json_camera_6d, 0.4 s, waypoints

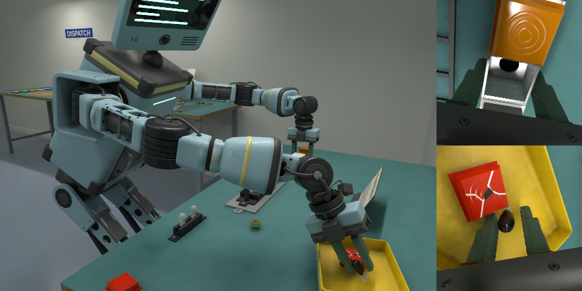R 284 241 643, 46 89 -1, 73 -38 -58, 28. L 330 49 1260, 1 96 28, 85 14 -50, 50. Base. Camera 442, 0 -96 -28
{"right": {"position": [0.284, 0.241, 0.643], "rotation": [0.515, -0.257, 0.817, 0.726, -0.376, -0.576], "gripper": 0.028}, "left": {"position": [0.330, 0.049, 1.260], "rotation": [0.519, -0.239, 0.821, 0.855, 0.139, -0.500], "gripper": 0.050}, "base": [0.000, 0.000, 0.000]}

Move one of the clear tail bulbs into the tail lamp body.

{"right": {"position": [0.284, 0.234, 0.641], "rotation": [0.515, -0.259, 0.817, 0.726, -0.374, -0.577], "gripper": 0.032}, "left": {"position": [0.331, 0.050, 1.259], "rotation": [0.513, -0.239, 0.824, 0.858, 0.137, -0.495], "gripper": 0.047}, "base": [0.000, 0.000, 0.000]}
